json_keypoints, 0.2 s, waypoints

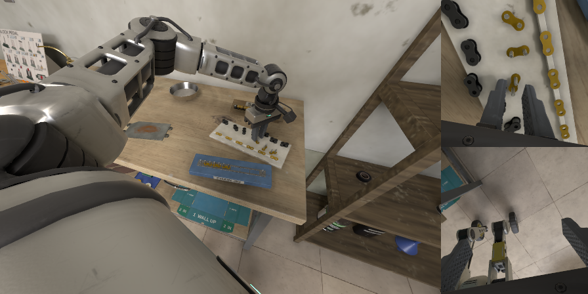R 372 -279 235, 0 0 -100, 0 -100 0, 110. L 508 200 37, 0 0 -100, -92 40 0, 20. Base. Head 39 48. Camera 102 49 429, 53 42 -74, 62 -78 0
{"right": {"points": [372.4, -279.5, 355.2, 372.5, -214.5, 235.2, 372.4, -344.5, 235.2]}, "left": {"points": [508.0, 199.4, 157.2, 489.5, 207.7, 37.3, 526.5, 191.6, 37.2]}, "base": [0.0, 0.0, 0.000], "head": [0.674, 0.832]}

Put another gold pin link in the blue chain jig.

{"right": {"points": [372.5, -279.3, 355.4, 372.7, -214.3, 235.4, 372.5, -344.3, 235.4]}, "left": {"points": [508.1, 199.6, 147.0, 489.7, 207.8, 27.0, 526.7, 191.7, 27.0]}, "base": [-0.2, 0.0, 0.000]}
